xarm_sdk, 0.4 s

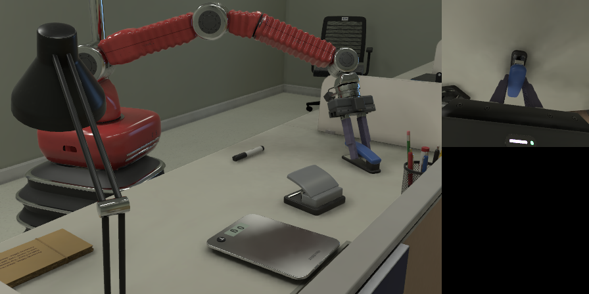R 843 104 32, 30 -33 -89, 73 68 0, 36. Camera 977 -1303 502, -35 88 -31, 93 37 -1
arm.set_servo_cartesian([843.4, 103.7, 32.3, -179.7, 26.7, 133.0])
arm.set_gripper_position(236)

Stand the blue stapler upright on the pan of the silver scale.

arm.set_servo_cartesian([842.9, 103.6, 54.9, -179.9, 26.8, 133.0])
arm.set_gripper_position(0)
